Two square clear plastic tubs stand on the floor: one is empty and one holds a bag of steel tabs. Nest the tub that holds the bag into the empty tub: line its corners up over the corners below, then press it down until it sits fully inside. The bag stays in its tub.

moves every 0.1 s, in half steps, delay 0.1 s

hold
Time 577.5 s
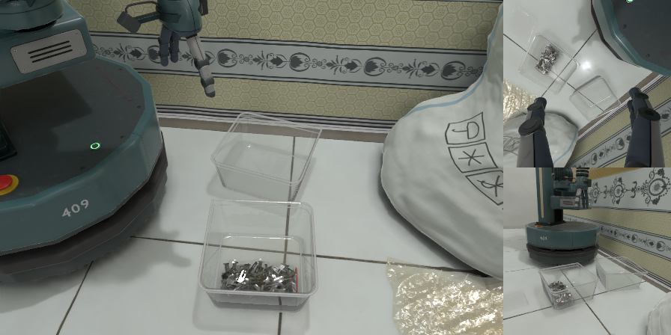C544 R472580393500600500439500579106t500437622i510562623m490562623e431483395

Rt500497499i500503499m500503499
Rt500489494i500512494m500512494
Rt500479486i500522486m500522486
Rt500474480i500527480m500527480
Rt500479482i500522482m500522482
hold
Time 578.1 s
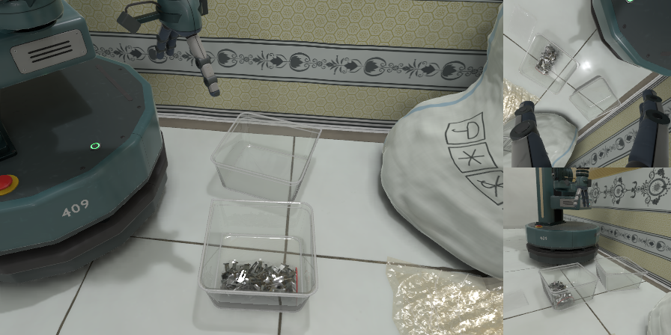C544 R472580393500600500439500579106t500419612i510580613m490580613e431483395

hold
hold
R500502500i500500501m500500501
R508512492500504500500t500509508i500490508m500490508
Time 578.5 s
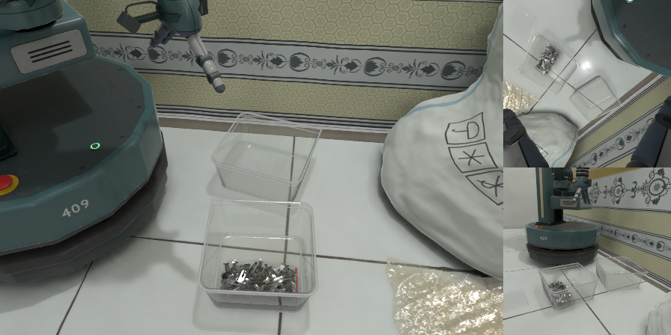C544 R472580393500600500439500579106t500407600i510593601m490593601e431483395

R518528480500508500500t500503504i500499501m500499501
R532552464500514498500t500507507i500497503m500497503
R544576448502520496500t500500499i500496502m500496502
R554596436502526494500t500501500i500496503m500496503
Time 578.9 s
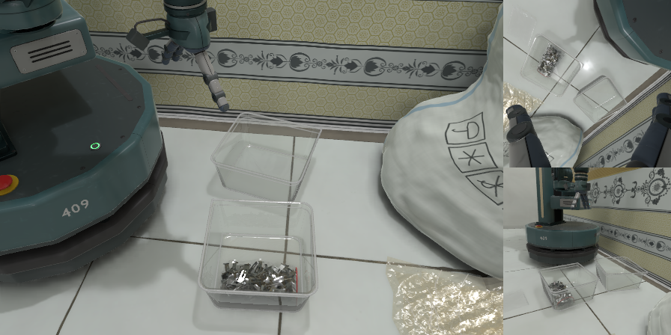C544 R476586388500600501444500583106t500414607i510588606m490588606e439486392

R561608428502530492500t500502502i500491507m500491507
R559608432502532490500t500501501i500498501m500498501
R552604438502532488500
R544598446502532486500t500499498
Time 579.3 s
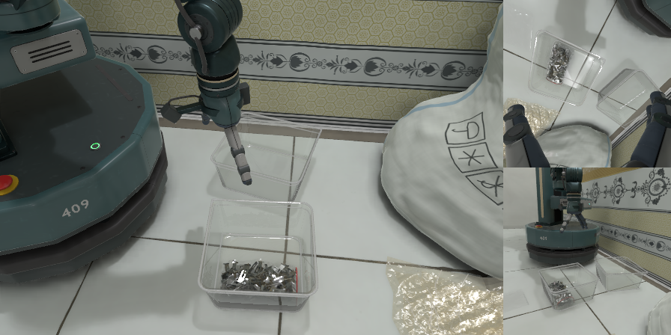C544 R489609374505600503464499593106t500415608i510581612m490581612e458503381

R538590454502532486500t500499498
R530582462500532486500t500500499
R524574470500530486500t500502502
R518562478500526486500
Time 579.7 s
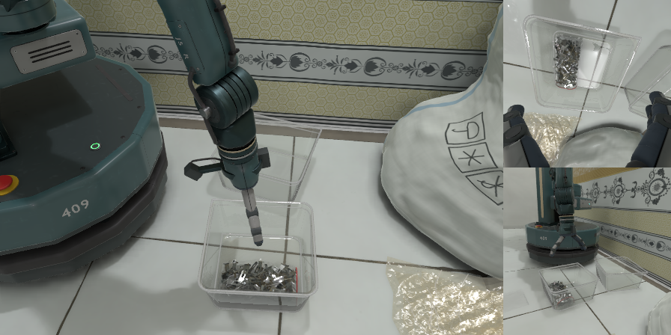C544 R498630363515599502487500599106t500415607i510581611m490581611e465522372

R512548486500520488500
R508536492498516492500
R504526496498510494500
R502516500500506496500
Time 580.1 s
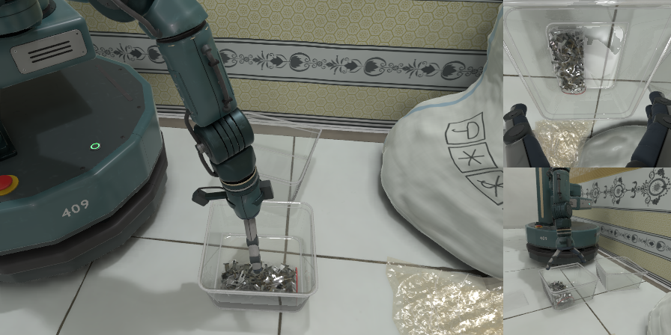C544 R501641360522597499504500600106t500417609i510581611m490581611e464534369

R500508500
hold
R500500500
hold
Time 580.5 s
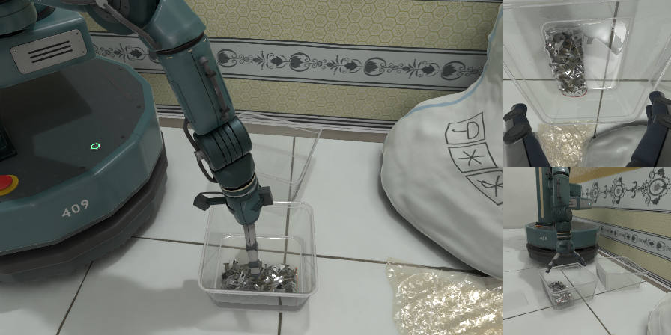C544 R501644359524597499506500600106t500417609i510581611m490581611e463537369

hold
R500510500
R500524500
R502538502
R502548502
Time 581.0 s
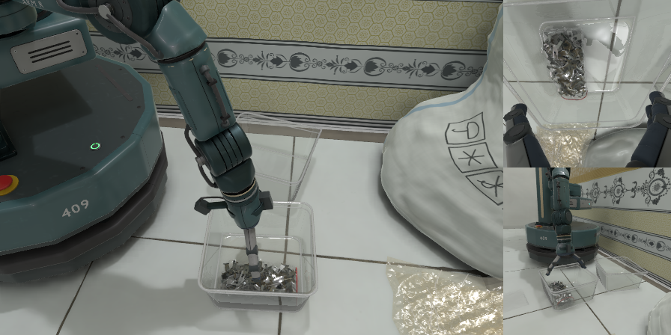C544 R501648359524597499506500600106t500417609i510581611m490581611e463540369

R502550502
R502546500
R502534500
R502520500
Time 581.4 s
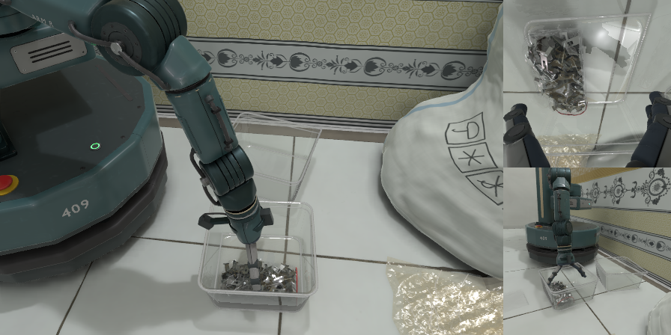C544 R501659360524597499507500600106t500417609i510581611m490581611e464551370

R500508500
R500502500
hold
hold
R500496502t500497497i500505497m500505497
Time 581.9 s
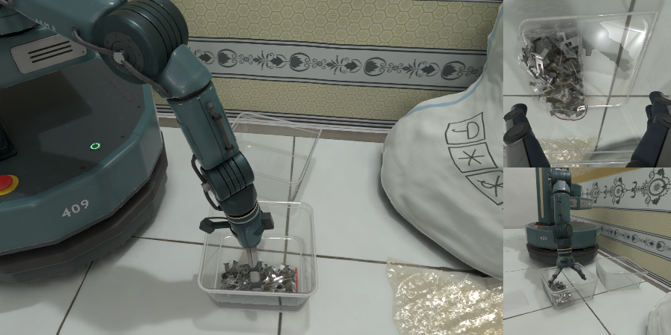C544 R502661360524597499506500600106t500417609i510581611m490581611e464554370

R500494500t500489490i500511492m500511492
R500494500
Rt500491491i500509492
Rt500490488i500510489m500509490
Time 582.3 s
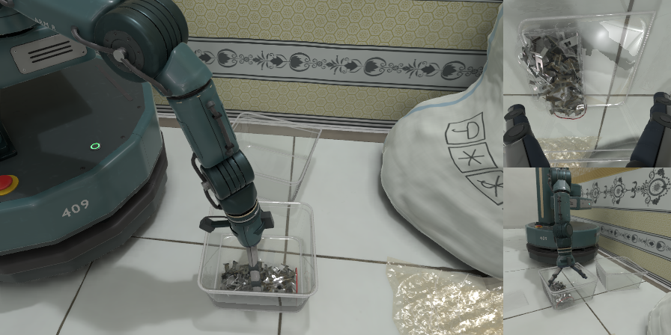C544 R502660360524597499506500600106t500415608i510585610m490585609e464554370

Rt500488486i500512487m500511488
Rt500486484i500513486m500512487
Rt500484481i500514484m500513485
Rt500483478i500515482m500513483
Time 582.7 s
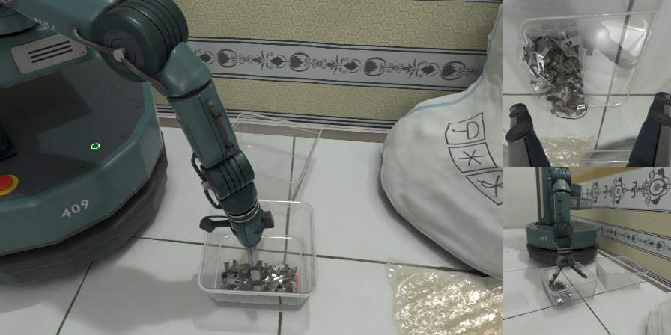C544 R502660360524597499506500600106t500416609i510586609m490587608e464554370

Rt500481476i500516480m500514482
Rt500480473i500517478m500515480
Rt500479470i500517477m500516479
Rt500478468i500518475m500517477
Rt500477465i500519473m500518475
Rt500476462i500520471m500519474
Rt500475460i500521469m500519472
Rt500475459i500521467m500520470
Rt500475458i500522466m500520469
Rt500475457i500522464m500521467
Rt500474456i500522463m500521466
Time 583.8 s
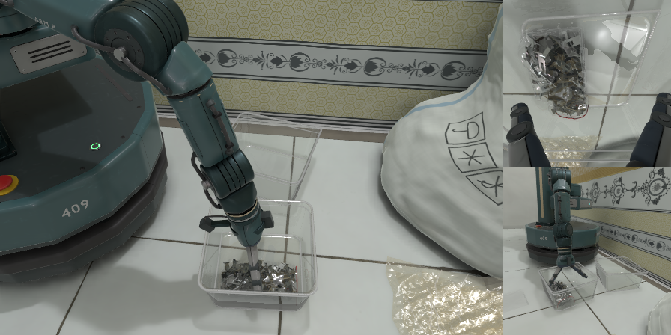C544 R502660360524597498507501600106t500418611i510587607m490588607e464553370

Rt500474455i500522462m500521465
Rt500473454i500522462m500521464
Rt500473454i500521462m500521463
Rt500472453i500521461m500520462
R500498502t500472453i500521461m500520462
R500494502t500472453i500521461m500520462
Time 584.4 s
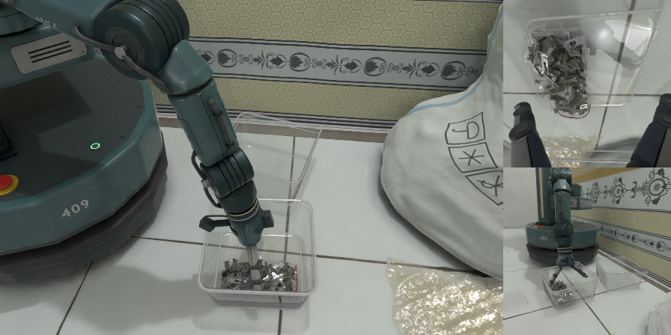C544 R502659359524597497507502600106t500420613i510590605m490590604e464553370

R500486502t500471453i500520462m500519463
R500474500t500471452i500520462m500519463
R502458498498500500500t500471452i500520462m500519463
R502444500t500471452i500520462m500519463
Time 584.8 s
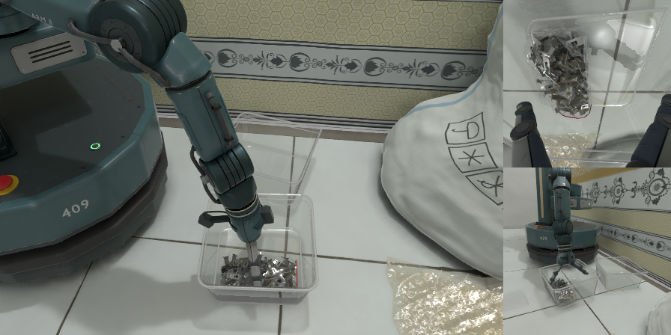C544 R501656360524597498507500600106t500421613i510591604m490591603e464550370

R500428506496500500500t500470452i500520463m500519464
R500416512496502500500t500470452i500520463m500519464
R502412526496504500500t500470452i500520463m500519464
R504416546496508500500t500470452i500520463m500519464
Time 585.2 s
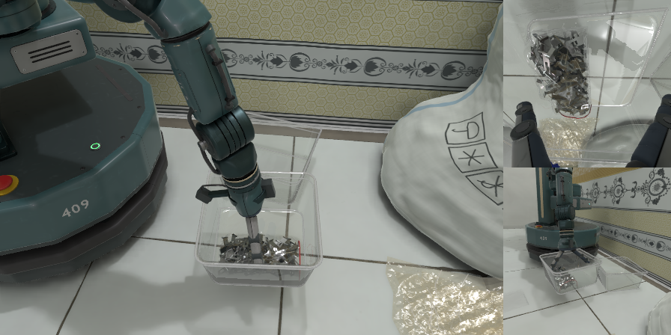C544 R502639362524597495508503600106t500421614i510591604m490591603e465535372

R505430568496512500500t500470452i500519463m500519464
R505450586496514502500t500470452i500519463m500519464
R505472596498516502500t500470452i500519463m500519464
R507488600500518500500t500470452i500519463m500519464
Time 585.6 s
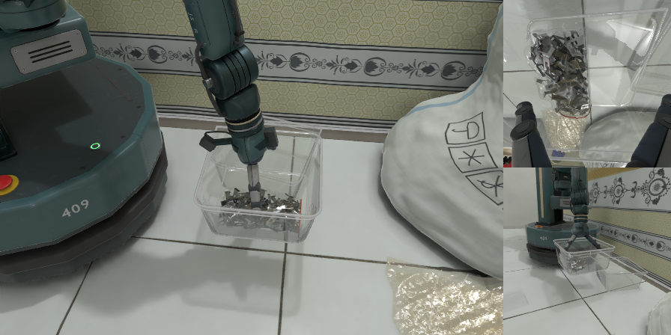C544 R503626378523597491517506598106t500421614i510591604m490591603e470518384

R507496602500518500500t500470452i500519463m500519464
R507500602498516500500t500470452i500519463m500519464
R507502602498514500500t500470452i500519463m500519464
R507502600500514500500t500470452i500519463m500519464
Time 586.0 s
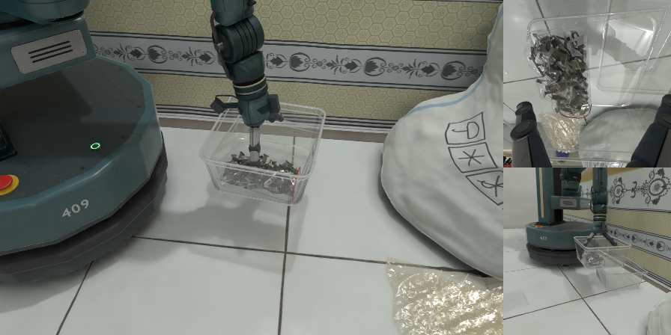C544 R505626400522597487530506595106t500421614i510591604m490591603e477515404

R507502596500510500500t500470452i500519463m500519464
R505504588500504500500t500470452i500519463m500519464
R503506574t500470452i500519463m500519464
R504504558500500500500t500470452i500519463m500519464
